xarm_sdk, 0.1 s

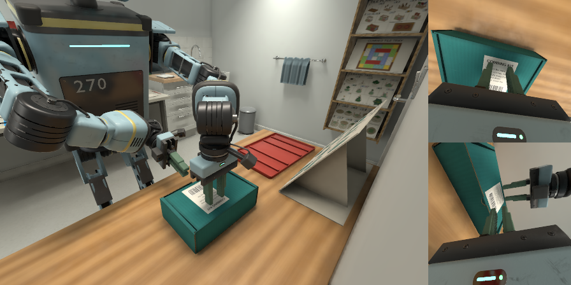R 454 45 106, 96 -3 -29, 28 -1 96, 12. L 587 42 96, 1 1 -100, -3 -100 -1, 30. Base. Camera 854 -231 442, -63 63 -45, 71 71 1
right.set_servo_cartesian([453.9, 45.1, 105.9, 106.6, -0.3, 88.2])
right.set_gripper_position(93)
left.set_servo_cartesian([586.6, 41.8, 95.8, -179.6, -0.4, -1.4])
left.set_gripper_position(233)
base.move(0.0, 0.0, 0.0)

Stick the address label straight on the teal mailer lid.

right.set_servo_cartesian([443.0, 45.9, 109.7, 106.5, -0.4, 88.1])
left.set_servo_cartesian([557.1, 44.0, 93.7, -179.6, -0.2, -1.4])
